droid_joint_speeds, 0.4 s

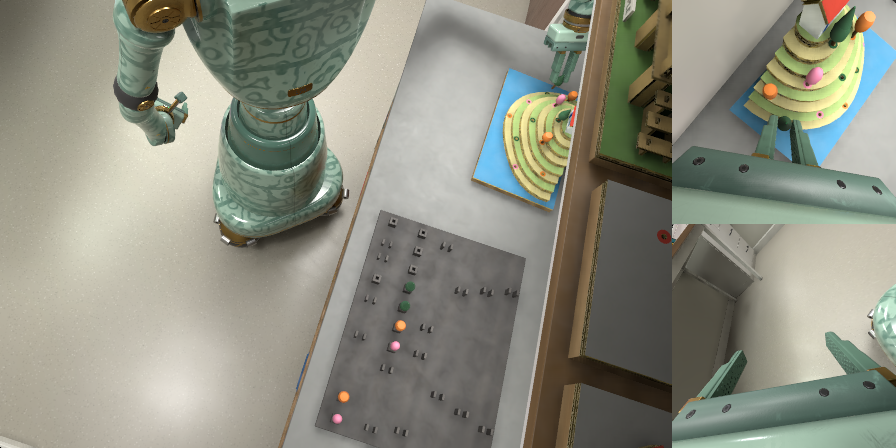R joints -2 21 -98 30 -84 51 27, -215 -260 529, -81 25 -53, 53 71 -47, 110. L joints -17 48 51 97 106 -107 -9, 334 604 935, 47 -15 -87, -32 -95 -1, 19. Torso joints 341. Base. Camera 759 -320 1945, -27 24 -93, 42 90 11

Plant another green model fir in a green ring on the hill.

[0.00, 0.00, 0.00, 0.00, 0.00, 0.00, 0.00, 0.00, 0.04, -0.13, 0.00, 0.03, -0.12, 0.08, -0.13, 0.85, 0.000, 0.000, 0.000, 0.000]
